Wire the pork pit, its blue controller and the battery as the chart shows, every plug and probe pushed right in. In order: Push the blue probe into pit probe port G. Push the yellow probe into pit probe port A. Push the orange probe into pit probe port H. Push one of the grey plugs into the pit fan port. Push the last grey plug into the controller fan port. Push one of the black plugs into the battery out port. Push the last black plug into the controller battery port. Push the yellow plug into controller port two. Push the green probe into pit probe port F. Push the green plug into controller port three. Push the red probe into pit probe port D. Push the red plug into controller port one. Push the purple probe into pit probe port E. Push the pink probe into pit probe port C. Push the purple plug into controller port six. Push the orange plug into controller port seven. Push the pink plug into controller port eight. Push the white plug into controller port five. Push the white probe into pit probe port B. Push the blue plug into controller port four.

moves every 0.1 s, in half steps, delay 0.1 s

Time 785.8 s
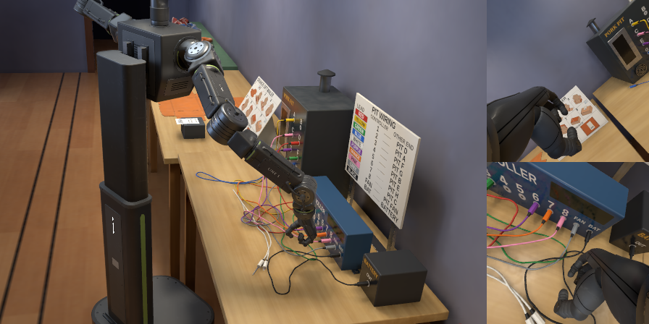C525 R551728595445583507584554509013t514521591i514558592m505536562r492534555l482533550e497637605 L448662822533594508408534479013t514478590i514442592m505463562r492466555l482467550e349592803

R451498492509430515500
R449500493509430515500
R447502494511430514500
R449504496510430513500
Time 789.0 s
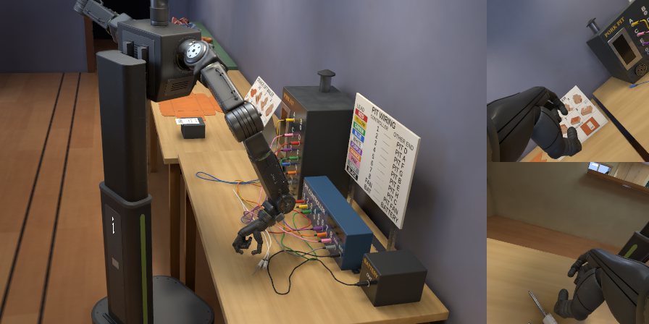C525 R517741593498591458400499502013t514521591i514558592m505536562r492534555l482533550e509637610 L448662822533594508408534479013t514478590i514442592m505463562r492466555l482467550e349592803

hold
R506506487
R515514470501498497500
R526526451
R531532439501496497500
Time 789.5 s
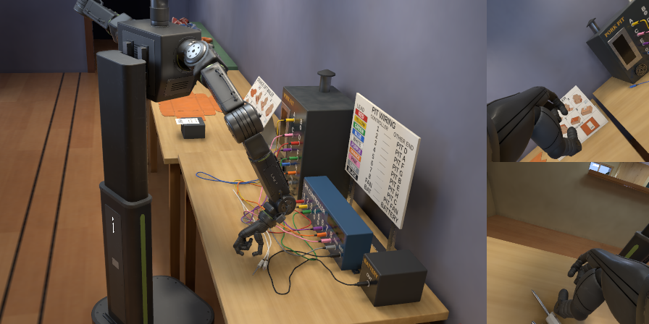C525 R519742590499591458400500502013t514521591i514558592m505536562r492534555l482533550e508640611 L448662822533594508408534479013t514478590i514442592m505463562r492466555l482467550e349592803

R525534449
R515532467
R507530484
R501526495
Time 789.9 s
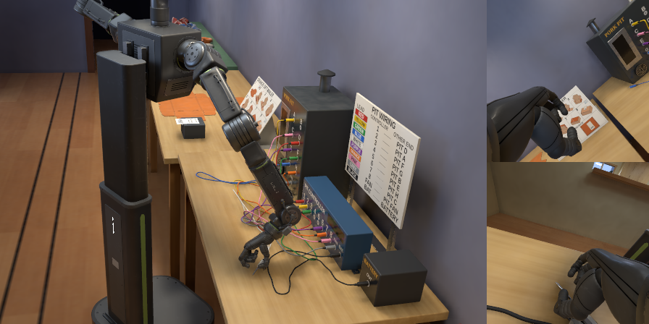C525 R523748582500591459400500501013t514521591i514558592m505536562r492534555l482533550e507649617 L448662822533594508408534479013t514478590i514442592m505463562r492466555l482467550e349592803

R500522500
R498516501
R498510501
hold
